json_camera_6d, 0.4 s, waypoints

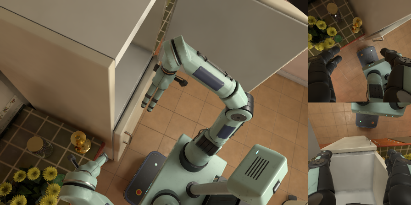R 17 -53 974, -19 38 90, -51 75 -42, 152, tips 0 -92 177, 15 90 178, -15 90 178. L -256 254 892, -19 8 98, 78 -59 20, 117, tips 0 72 177, 15 -67 178, -15 -67 178. Camera 1471, 16 -37 -92
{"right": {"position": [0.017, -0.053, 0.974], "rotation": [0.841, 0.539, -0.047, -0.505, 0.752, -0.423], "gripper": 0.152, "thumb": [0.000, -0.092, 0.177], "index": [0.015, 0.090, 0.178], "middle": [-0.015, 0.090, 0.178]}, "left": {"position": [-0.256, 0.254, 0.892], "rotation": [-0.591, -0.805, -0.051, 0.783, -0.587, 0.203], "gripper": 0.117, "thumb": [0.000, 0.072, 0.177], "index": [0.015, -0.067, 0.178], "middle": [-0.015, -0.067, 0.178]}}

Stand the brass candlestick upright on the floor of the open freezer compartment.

{"right": {"position": [0.027, -0.061, 0.969], "rotation": [0.851, 0.525, -0.007, -0.470, 0.755, -0.458], "gripper": 0.152, "thumb": [0.000, -0.092, 0.177], "index": [0.015, 0.090, 0.178], "middle": [-0.015, 0.090, 0.178]}, "left": {"position": [-0.258, 0.275, 0.915], "rotation": [-0.401, -0.892, -0.210, 0.903, -0.423, 0.072], "gripper": 0.089, "thumb": [0.000, 0.060, 0.177], "index": [0.015, -0.049, 0.178], "middle": [-0.015, -0.049, 0.178]}}
